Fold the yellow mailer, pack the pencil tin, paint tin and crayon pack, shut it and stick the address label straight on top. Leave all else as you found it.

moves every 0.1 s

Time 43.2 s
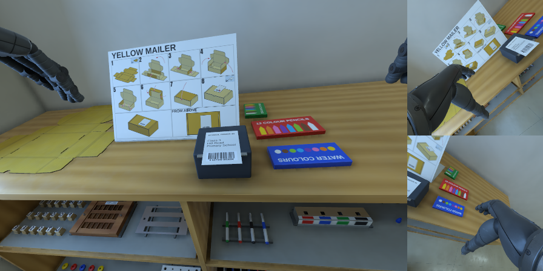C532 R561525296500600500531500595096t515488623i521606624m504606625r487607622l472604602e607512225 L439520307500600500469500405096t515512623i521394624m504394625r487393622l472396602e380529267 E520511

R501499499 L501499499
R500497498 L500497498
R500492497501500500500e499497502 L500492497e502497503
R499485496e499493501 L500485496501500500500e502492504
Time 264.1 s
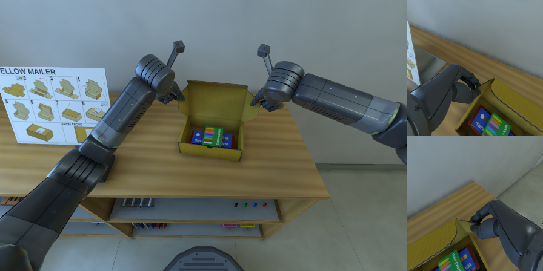C548 R547599372458582540585520548000t513541623i524550626m506555624r491540558l479540553e610563294 L481599379550581529572479434000t515459624i524447625m506447624r491459558l479460553e426596299 E500547

R485498497496517507500 L512498494494483494500
R485499496497518507500r499501499l500501498 L513499493496483494500t507460475i495520489m499520488r499499499l500499499e517494507
R484500496499518506500 L514500492498482494500e509490508
R484500496501518505500m498480488r500501499 L515500491500482494500e506488508
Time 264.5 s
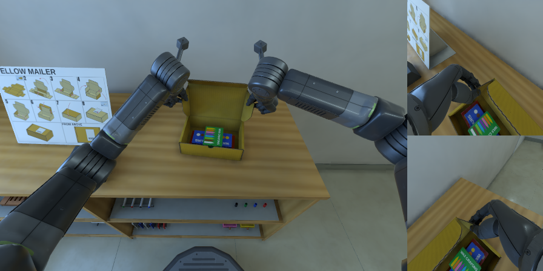C548 R544599371464580548593528524000t514541624i524551626m507554624r490541557l478541551e603564299 L484599377545580540586473457000t515459624i523447625m506446625r490458557l478459552e432593302 E500547

R483501495503518505500 L515501491501483494500r500499499l500499499e508491507
R483502494504517505500t509541474r500501499 L515502491502484494500e512498503
R485505490509513503500 L513505488507488494500
R487508486514508501500 L510508484513492495500
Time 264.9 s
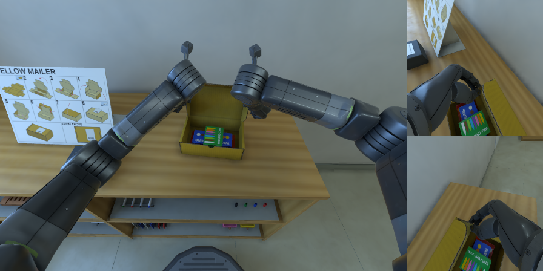C548 R541600368476574563596528504000t515541624i524552626m507555624r490542556l478541551e596566303 L487600374537574556593472476000t516459623i523446625m506445625r490458556l478458551e435592303 E500547

R488511483517505500500e493539494 L507511480517496495500
R489513482519504499500e490557488 L506512479519497496500
R490515482519503499500e490562483 L505514480519498496500
R492516483519501500500e492554479 L504515482519500496500t506461476m498523487r500499500e489528476
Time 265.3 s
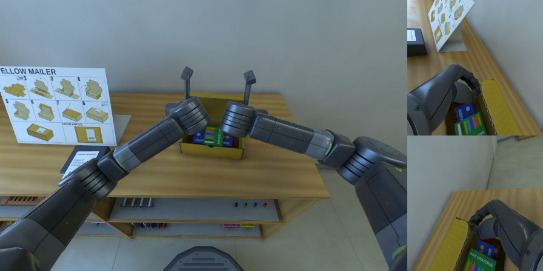C548 R539604362484556581597524503000t515541624i524552626m507555624r490542556l478541551e593584300 L486604368533556576594476477000t516459623i523446625m506445625r490458556l478458551e432602297 E500547

R493518485518499500500e495550475 L504517483518502496500e490532471
R494519486518498499500e497547472 L503518484518503496500e491533467
R495520487518498499500e497544468 L503518485518503496500e492532465
R495519487517497499500e497541466 L503518486518503497500e493528465
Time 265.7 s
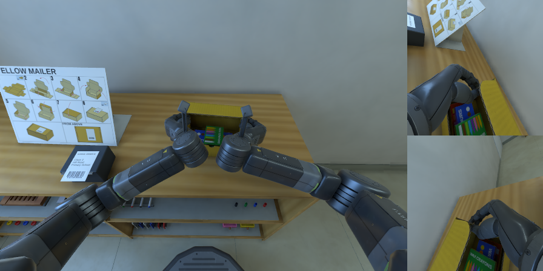C548 R539609357486534593598520507000t515541624i524551626m507555624r490542556l478541551e591602289 L486610363534535587594479472000t516459623i523447624m507445625r490457556l478458551e428614285 E500547

R495513492511497500500e498527476 L504511490512503498500e495518476
R496507497 L505505495
hold
R496502500
hold
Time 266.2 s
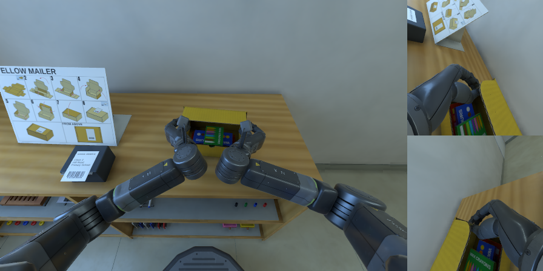C548 R539611355486528595598519509000t515541624i524551626m507555624r490542556l478541551e591609283 L486611361534528590594481470000t516459623i523447624m507445625r490457556l478458551e428618279 E500547

R497502500499496499500t505523490i496487495m499489495 L505500500500505500500
R498502500499494498500t500499500i500499500m500499500e505502495 L504500500500506501500e495502495
R499502500499493496500i500501500m500501500 L503500499500507503500e495503493
R500502500499492496500t499499500i500501500m500502500e508503491 L503500499500507503500e494504492
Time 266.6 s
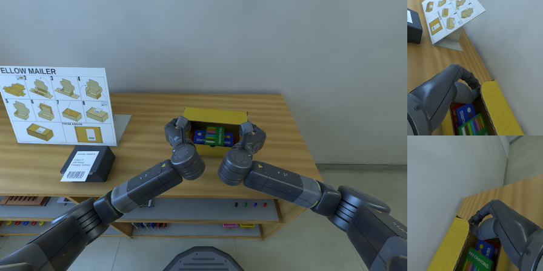C548 R539611355482529594598516514002t515538624i525554627m507556625r490542556l478541551e592609282 L486612361537529588593484466000t515459623i523447624m507445625r490457556l478458551e427619278 E500547

R501501500499492495500t499499500i499502500m500503500 L501499499500507503500
R501501500499493495500t500499499i499502499m500503500e508503490 L501500499500508503500
R501500497499494495500t500492499i501512499m500508500r500500503l500500502 L501500499500508503500
R500499492499494496500t500485499i501519497m500513500r500499504l500499503e508504489 L501500499500507503500
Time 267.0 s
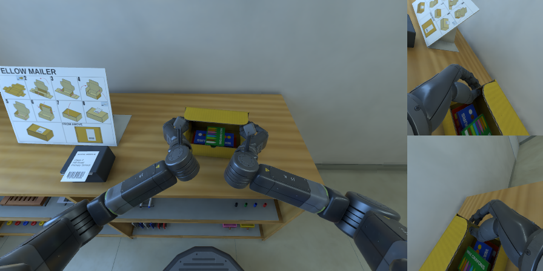C548 R539612354476531592597510522013t515533624i525560627m507562624r490542558l478541552e596610278 L485612361542530586591488460000t515459624i523447624m507446625r490457556l478458551e423619276 E500547

R499495485499494496500t500481500i499526494m500517501r500497505l501498506e506508486 L500500499500505503500t505461476i496519491
R499491477499495496500t500482501i498523497m500518501r500499505e503514480
R509490474500496497500t500486501i499514501m500516501r500500504l500500503e507515471
R526491477500498498500i500504502m500509500r500501503l500500502e517513460 Lt506460475i495517491
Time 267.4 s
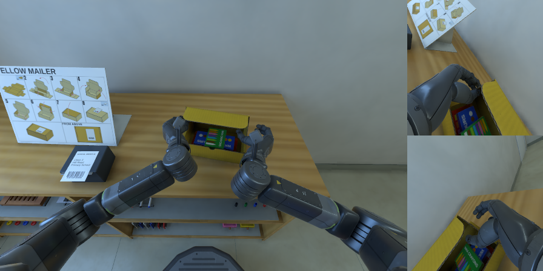C548 R541609346472533590596507528058t515512625i523586624m507584626r490540564l478540557e598614271 L485611361544531584590490457000t515459624i524448624m507447625r490457556l478458551e421618276 E500547

R538493483500499498500m499503500r500500502l500500502e524506456
R540493487500499496500i500498501r500500502e530495464 L500500500500501500500
R529493492499497492500m500499500
R513492497497495486500
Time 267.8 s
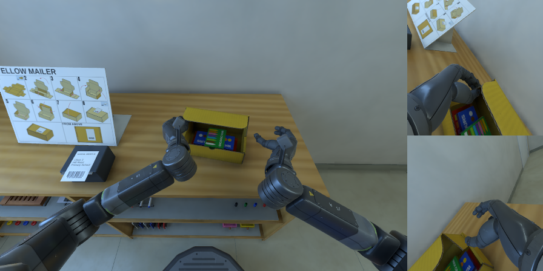C548 R554607342471535589595501530060t515509625i523585625m506585626r490540566l478539559e609613257 L485611361544531584590490457000t515459624i523448624m507447625r490457556l478458551e421618277 E500547

R500491500496494483500
R495491501496494481500
R495491500496494481500
R496490500496493481500
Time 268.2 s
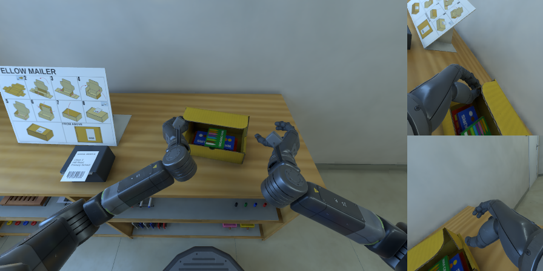C548 R554603341475548584589477540060t515509625i523584626m507584626r490540566l478539559e611609260 L485611361544531584590490457000t515459624i523448624m507447625r490457556l478458551e421618277 E500547

R496490500496493482500e506487512
R495491501496493482500e505487513
R495491501496493482500e504487512
R495491500496493482500e503489510
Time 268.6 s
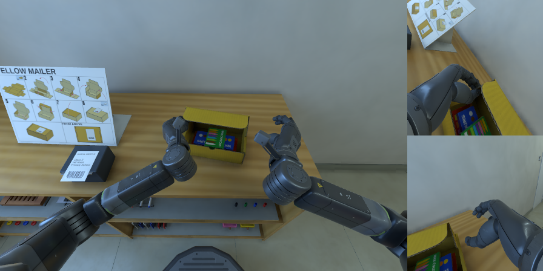C548 R552600341481559579576459550060t515509625i523584626m507584626r490540566l478539559e613604265 L485611361544531584590490457000t515459624i523448624m507447625r490457556l478458551e421618276 E500547

R495491500496494481500e502489511
R495490500496494481500e502489512
R495491500496493482500
R495491500496493482500
